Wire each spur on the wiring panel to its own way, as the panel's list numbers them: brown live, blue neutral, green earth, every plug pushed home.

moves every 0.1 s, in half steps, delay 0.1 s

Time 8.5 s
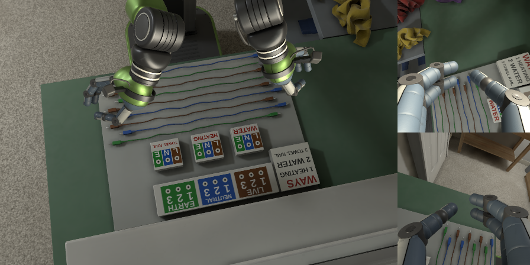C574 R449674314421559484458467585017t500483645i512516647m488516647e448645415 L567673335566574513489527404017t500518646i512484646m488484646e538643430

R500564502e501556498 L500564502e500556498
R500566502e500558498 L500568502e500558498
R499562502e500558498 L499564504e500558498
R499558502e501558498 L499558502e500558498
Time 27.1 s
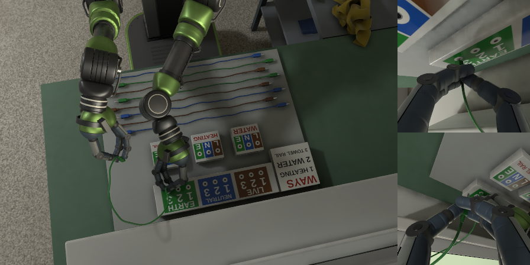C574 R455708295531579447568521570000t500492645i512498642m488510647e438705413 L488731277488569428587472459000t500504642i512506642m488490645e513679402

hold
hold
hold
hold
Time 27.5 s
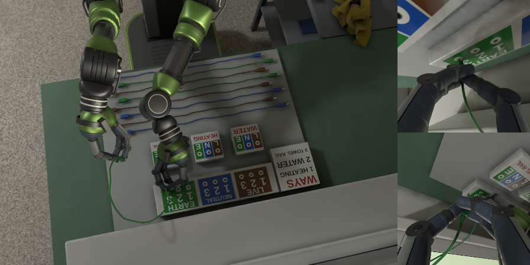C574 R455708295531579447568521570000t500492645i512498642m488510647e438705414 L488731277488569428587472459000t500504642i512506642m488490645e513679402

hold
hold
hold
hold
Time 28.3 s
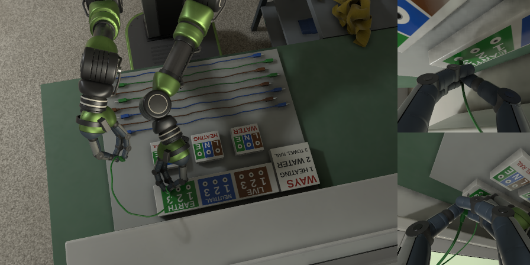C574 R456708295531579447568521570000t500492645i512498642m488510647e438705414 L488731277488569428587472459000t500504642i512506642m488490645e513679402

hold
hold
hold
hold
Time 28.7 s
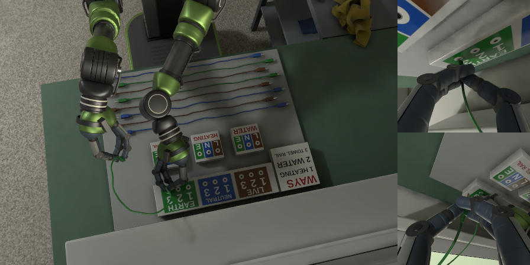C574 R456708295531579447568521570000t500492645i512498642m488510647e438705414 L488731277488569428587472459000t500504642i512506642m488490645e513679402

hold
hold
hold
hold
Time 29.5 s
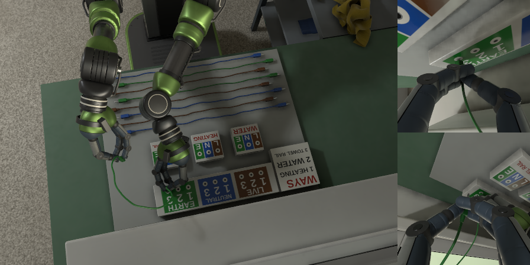C574 R456708295531579447568521570000t500492645i512498642m488510647e438705414 L488731277488569428587472459000t500504642i512506642m488490645e513679402

hold
hold
hold
hold
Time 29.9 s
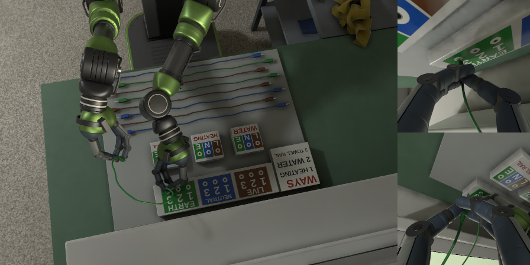C574 R456708295531579447568521570000t500492645i512498642m488510647e438705414 L488731277488569428587472459000t500504642i512506642m488490645e513679402

hold
hold
hold
hold
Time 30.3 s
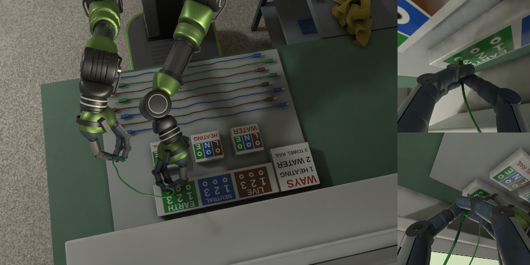C574 R456708295531579447568521570000t500492645i512498642m488510647e438705414 L488731277488569428587472459000t500504642i512506642m488490645e513679402

hold
hold
hold
hold
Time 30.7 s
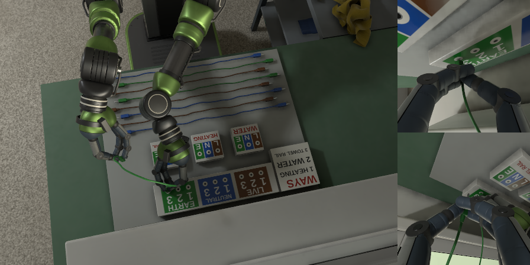C574 R456708295531579447568521570000t500492645i512498642m488510647e438705414 L488731277488569428587472459000t500504642i512506642m488490645e513679402

hold
hold
hold
hold
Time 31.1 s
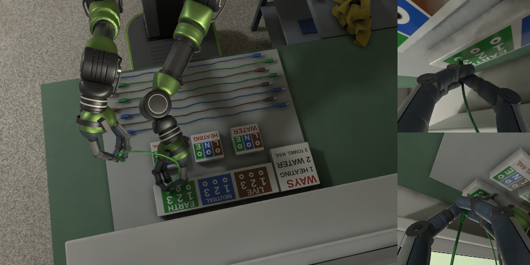C574 R456708295531579447568521570000t500492645i512498642m488510647e438705414 L488731277488569428587472459000t500504642i512506642m488490645e513679402

hold
hold
hold
hold
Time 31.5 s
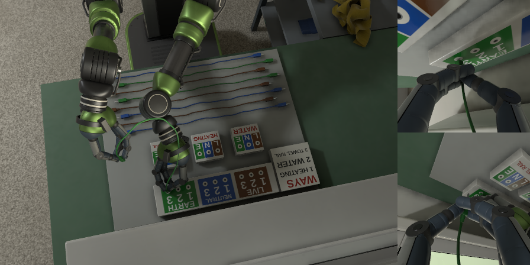C574 R456708295531579447568521570000t500492645i512498642m488510647e438705414 L488731277488569428587472459000t500504642i512506642m488490645e513679402

hold
L505514505
L507520503
L507526503
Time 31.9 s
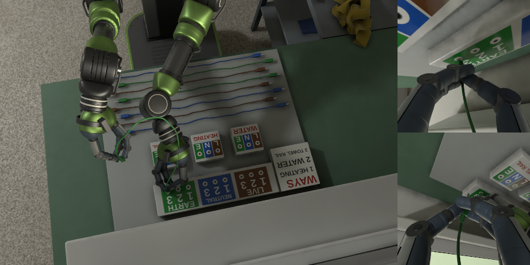C574 R456708295531579447568521570000t500492645i512498642m488510647e438705414 L488731277488569428587472459000t500504642i512506642m488490645e513679402

L507534503
R502500500 L507540503
L507544504
L506538507
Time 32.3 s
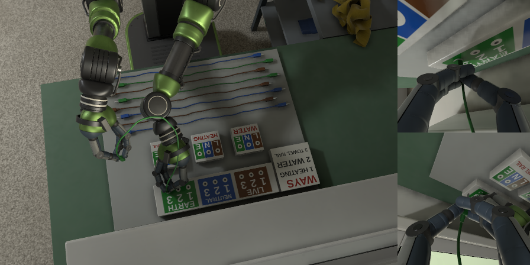C574 R456708295531579447568521570000t500492645i512498642m488510647e438705413 L488732277488568428587472459000t500504641i512506641m488491645e513677401

L506536509
L508520508
L508506508
L506502509
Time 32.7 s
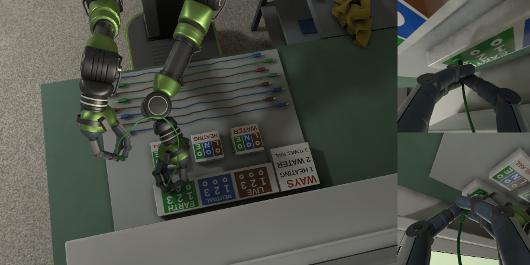C574 R456708295531579447568521570000t500492645i512498642m488510647e438705413 L488732277488568428587472459000t500503641i512506641m488491645e513678401

hold
hold
hold
hold
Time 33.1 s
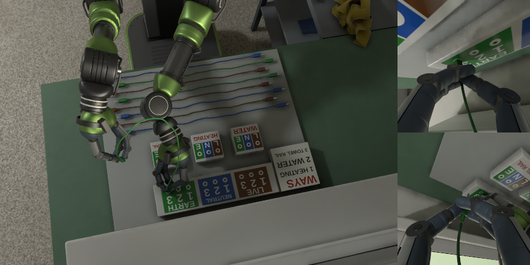C574 R456708295531579447568521570000t500492645i512498642m488510647e438705414 L488731277488569429587472459000t500503641i512506641m488491645e513679402

hold
R500498502
R488498494507502503500
R474498485515506505500
R455498473526510506500
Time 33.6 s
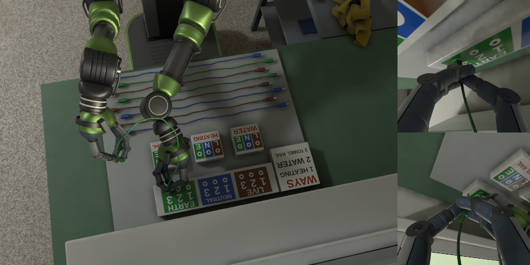C574 R455708294530580448568520570000t500492645i512498642m488510647e438705413 L488731277488569429587472459000t500503641i512506641m488491645e513679402

R440500463533512509500
R430500457539514509500
R426500454542514511500
R423498452542516511500m500477488
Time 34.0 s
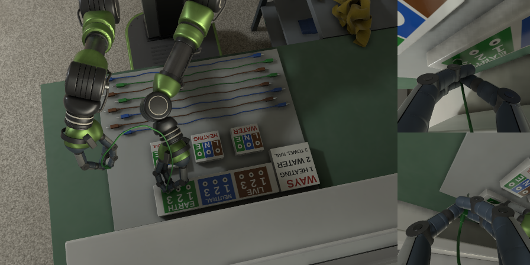C574 R444709287523590464573509568000t500492645i512498642m488510647e437698397 L488731277488569429587472459000t500503641i512506641m488491645e513679402

R424498454542514511500t500516492i500493496m500475485
R431496458537514510500t500516493m500475486
R443496466533512509500t500514494i500495497m500476487
R460498476522508507500t500518491i500492495m500474484
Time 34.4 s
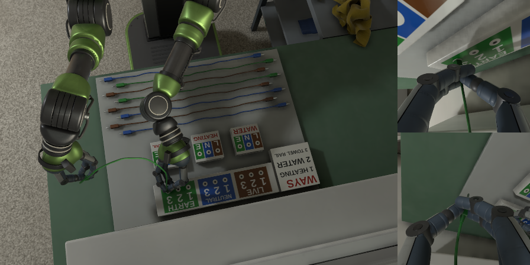C574 R432709281516597482577499563000t500492645i512497642m488510646e435687382 L488731277488569429587472459000t500503641i512506641m488491645e513679402

R476498487513504505500i500493496m500474485
R487498495t500512495i500497498m500478488
R494496499502502501500
hold
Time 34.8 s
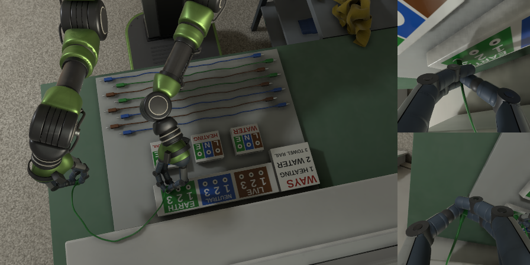C574 R429709279514598488578497562000t500491645i512497642m488510646e434683378 L488731277488569429587472459000t500503641i512506641m488491645e513679402

hold
hold
hold
hold
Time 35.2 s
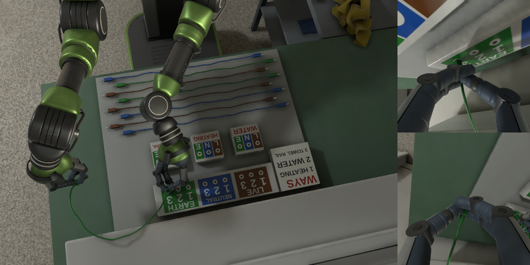C574 R429709279514598488579497561000t500491645i512497642m488510646e434683378 L488731277489569429587472459000t500502641i512506641m488491645e513679402

Lt500472479i500517488
L501502506t500476483i500513491m500524487
L501500504t500490495i500500499m500513494
L499498504t500507503i500485504m500499500
Lt500512504i500482505m500496501
L500496508m500495501
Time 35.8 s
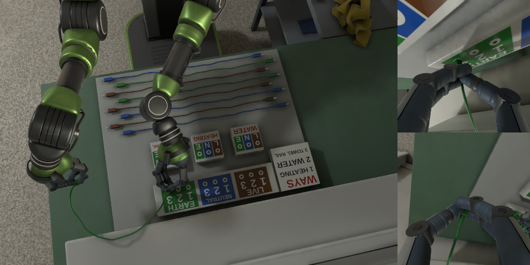C574 R429709279514598488579497562000t500491645i512497642m488510646e434683378 L488731277489569429587472459000t500505642i512498643m488490645e513679402

L500492510t500510504i500487504m500493502
L501488514t500506502i500487503m500491502
L502482516t500504500i500488502m500491501
L504474519i500495501m500497500
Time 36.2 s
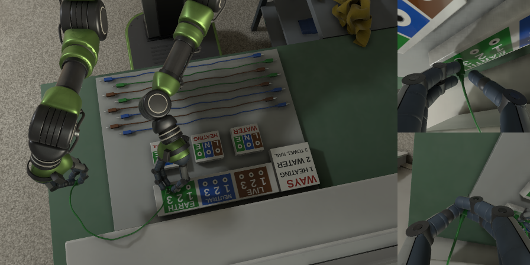C574 R429709279514598488579497562000t500491645i512497642m488510646e434683378 L488730278489570429587472459017t500517646i512483647m488482647e513681404

R505498505 L510464524i500499500m500501500
R525498513494500499500 L519450530i500502500
R549498524485500497500 L531438538m500502500
R578498537476500495500 L554426545
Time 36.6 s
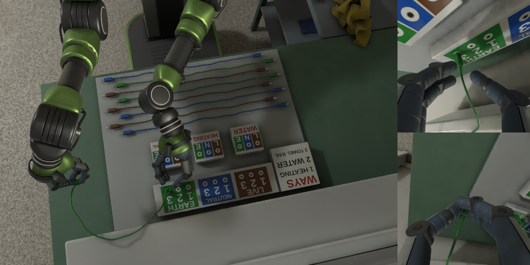C574 R431709280514598486579498562000t500491645i512497642m488510646e435685380 L490724282489570429587472459018t500518645i512483647m488483647e516686409

R601498548470500495500 L575420550
R619500555466500494500 L603428556
R628500559461500493500 L623442560
R633500562461500491500 L642456562
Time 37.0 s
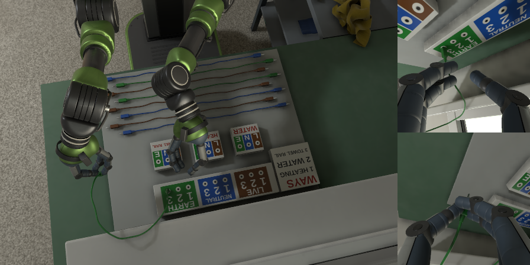C574 R448709287517593469579506561000t500491645i512497642m488510646e441694393 L504712290489570429587472459017t500518645i512483647m488483647e524695417

R631500562461500491500 L645464561
R627504559461498491500t500513494 L636470557
R617512555463498492500m500479489 L616476549
R595528546472498492500 L584484536
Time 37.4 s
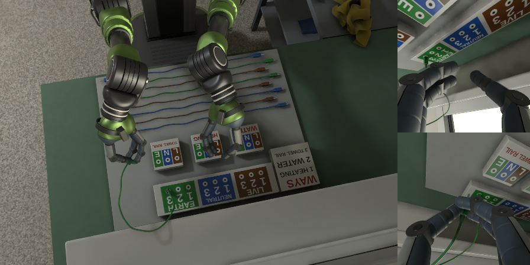C574 R466709294520585452579514559000t500491645i512497642m488510646e445701404 L523708298489570429587472459017t500518645i512483647m488483647e531700424

R569546533478500495500 L552490523
R542564521 L527494512
R521578512
R510576506
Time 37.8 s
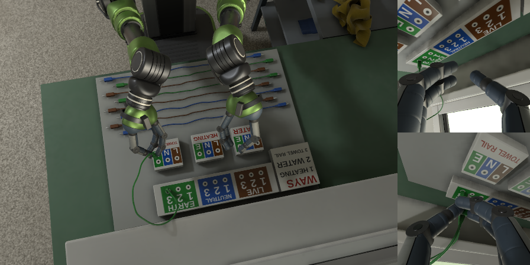C574 R477718299522579442580519557000t500491645i512497642m488510646e446705416 L532706301489570429587472459017t500518645i512483647m488483647e535702428

R503568503
R500548502
R499530502
hold
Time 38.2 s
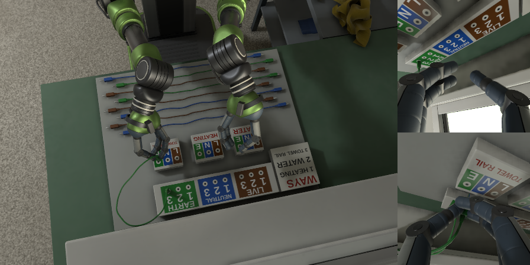C574 R478727299523578442580519557000t500491645i512497642m488510646e445706418 L532706301489570429587472459017t500518645i512483647m488483647e535702428

hold
R500500502
hold
hold
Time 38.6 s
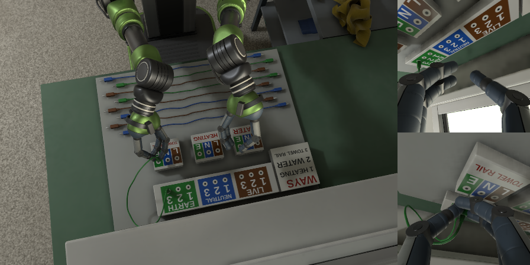C574 R478728299523578442580519557000t500491645i512497642m488510646e445706419 L532706301489570429587472459017t500518645i512483647m488483647e535702428

hold
hold
L498500500
hold
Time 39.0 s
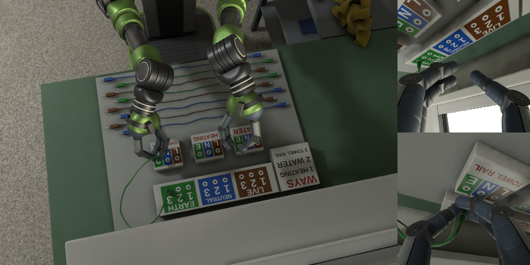C574 R478728299523578442580519557000t500491645i512497642m488510646e445706419 L532706301489570429587472459017t500518645i512483647m488483647e535702428

hold
hold
hold
hold
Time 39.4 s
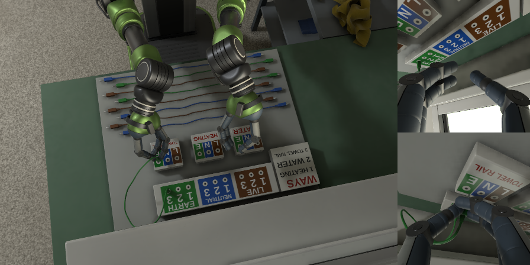C574 R478728299523578442580519557000t500491645i512497642m488510646e445706419 L532707301489570429587472459017t500518645i512483647m488483647e535702428

hold
hold
hold
hold
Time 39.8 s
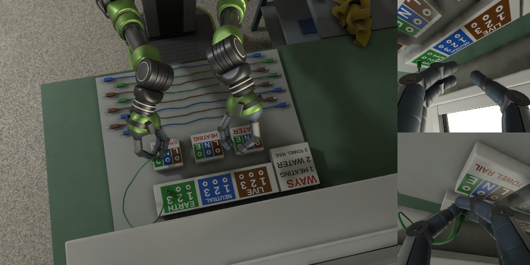C574 R478728299523578442580519557000t500491645i512497642m488510646e445706419 L532707301489570429587472459017t500518645i512483647m488483647e535702428

hold
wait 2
R498500500499500502500
R496502501499500506500
R496504501500500510500
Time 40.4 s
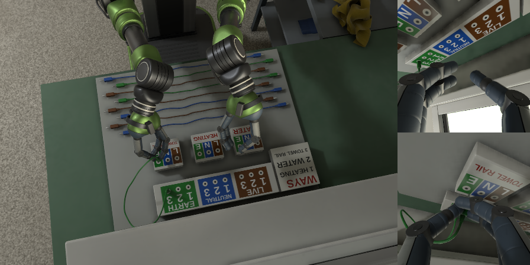C574 R478728299522578442580520557000t500491645i512497642m488510646e445706419 L532707301489570429587472459017t500518645i512483647m488483647e535702428

R496504501501500512500
R496504501
R498504500
R499504502
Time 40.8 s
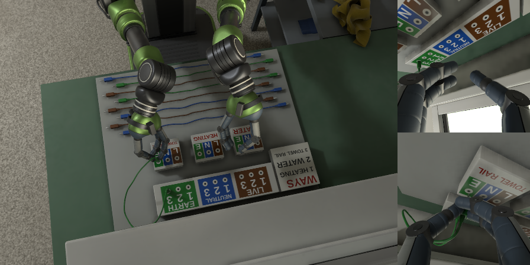C574 R477729299518580442578524557000t500491645i512497642m488510646e445706418 L532707301489570429587472459017t500518645i512483647m488483647e535702428

hold
R499502502
hold
R500502502
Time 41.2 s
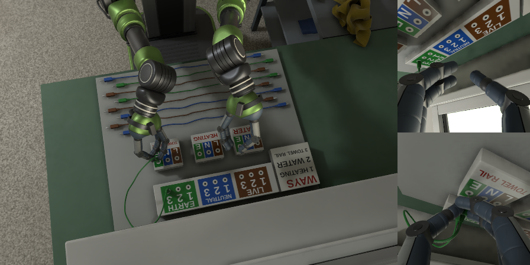C574 R477730299518580442578524557000t500491645i512497642m488510646e445706419 L532707301489570429587472459017t500518645i512483647m488483647e535702428

R500504502
R502506501
R504508501
hold
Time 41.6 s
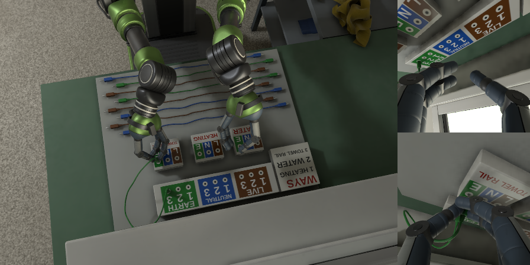C574 R477730299518580442578524557000t500491645i512497642m488510646e445706419 L532707301489570429587472459017t500518645i512483647m488483647e535702428

Rt500516492i500495497m500478488
Rt500520490i500492496m500475486
Rt500523487i500490494m500472484
Rt500526485i500487492m500470482
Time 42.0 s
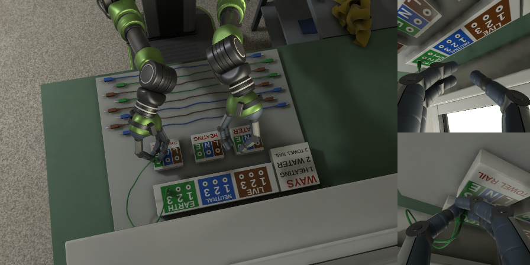C574 R477731299517580442578524557000t500492645i512497642m488510646e445706418 L532707301489570429587472459017t500518645i512483647m488483647e535702428

Rt500529481i500485490m500467479
Rt500531479i500483489m500465477
Ri500484489
Rm500464476
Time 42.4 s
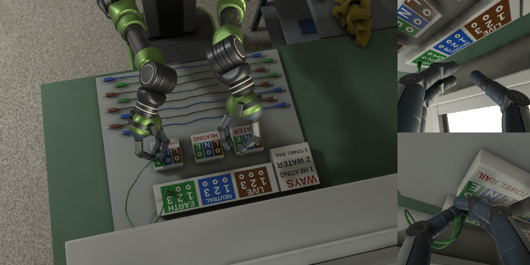C574 R477731299518580442578524557000t500493644i512495641m488510646e445706418 L532707301489570429587472459017t500518645i512483647m488483647e535702428

Rt500530480
R502504501
R502508500
R504512499
